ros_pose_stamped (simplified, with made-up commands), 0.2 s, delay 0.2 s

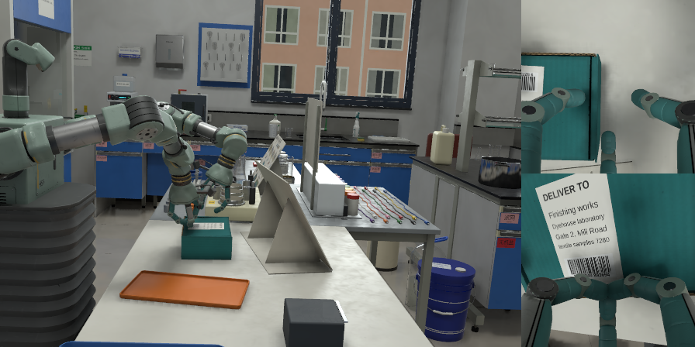R 473 183 932, 12 25 -96, -61 -75 -27, 0, tips 0 -8 131, 7 3 132, -7 3 132. L 521 339 960, -37 -4 -93, -54 82 18, 58, tips 0 37 146, 32 -19 147, -32 -18 147. Base. Camera 638 -1428 1389, 3 98 -17, 100 -3 5
right_pose: {position: {x: 0.4734, y: 0.1833, z: 0.9316}, orientation: {x: -0.935, y: 0.327, z: -0.013, w: 0.139}}
right_gripper: {position: 0.0000}
right_thumb: {thumb_x: 0.0000, thumb_y: -0.0084, thumb_z: 0.1314}
right_index: {index_x: 0.0071, index_y: 0.0033, index_z: 0.1319}
right_middle: {middle_x: -0.0067, middle_y: 0.0033, middle_z: 0.1323}
left_pose: {position: {x: 0.5205, y: 0.3385, z: 0.9596}, orientation: {x: 0.299, y: -0.935, z: -0.037, w: 0.187}}
left_gripper: {position: 0.0583}
left_thumb: {thumb_x: 0.0000, thumb_y: 0.0372, thumb_z: 0.1464}
left_index: {index_x: 0.0321, index_y: -0.0187, index_z: 0.1466}
left_middle: {middle_x: -0.0323, middle_y: -0.0183, middle_z: 0.1467}
base: {forward: 0.0000, left: 0.0000, turn_left: 0.000}

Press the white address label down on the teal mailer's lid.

right_pose: {position: {x: 0.4880, y: 0.1819, z: 0.9299}, orientation: {x: -0.932, y: 0.333, z: -0.013, w: 0.138}}
right_thumb: {thumb_x: 0.0000, thumb_y: -0.0084, thumb_z: 0.1324}
right_index: {index_x: 0.0061, index_y: 0.0033, index_z: 0.1329}
right_middle: {middle_x: -0.0058, middle_y: 0.0023, middle_z: 0.1323}
left_pose: {position: {x: 0.5188, y: 0.3420, z: 0.9312}, orientation: {x: 0.299, y: -0.935, z: -0.038, w: 0.186}}
left_gripper: {position: 0.0584}
left_thumb: {thumb_x: 0.0000, thumb_y: 0.0370, thumb_z: 0.1464}
left_index: {index_x: 0.0322, index_y: -0.0189, index_z: 0.1465}
left_middle: {middle_x: -0.0327, middle_y: -0.0181, middle_z: 0.1466}
